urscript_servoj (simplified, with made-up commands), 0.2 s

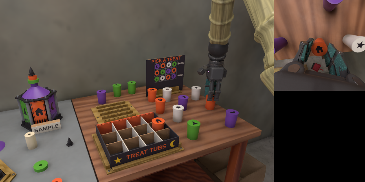R joints 157 33 -75 107 23 -38 -111, 219 -858 873, 0 0 -100, 26 -97 0, 47. Torso joints 535. Base. Camera 288 124 1302, 27 -87 -40, -96 -29 -1
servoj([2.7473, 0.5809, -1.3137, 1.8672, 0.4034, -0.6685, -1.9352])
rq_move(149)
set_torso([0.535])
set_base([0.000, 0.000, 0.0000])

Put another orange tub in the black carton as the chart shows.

servoj([2.7531, 0.5745, -1.3179, 1.8693, 0.4046, -0.6695, -1.9331])
rq_move(161)
set_base([0.000, 0.000, 0.0004])
